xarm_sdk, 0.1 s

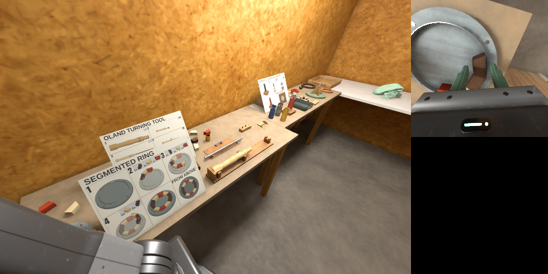R 345 312 57, 0 0 -100, -31 95 0, 44. Base. Camera -100 -51 689, 63 -49 -60, -61 -79 0
arm.set_servo_cartesian([345.4, 312.3, 56.8, -179.9, 0.0, -161.9])
arm.set_gripper_position(340)
base.move(0.0, 0.0, 0.0)

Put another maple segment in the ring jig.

arm.set_servo_cartesian([346.2, 311.5, 75.3, -179.9, 0.0, -168.3])
base.move(0.0, 0.1, 0.0)
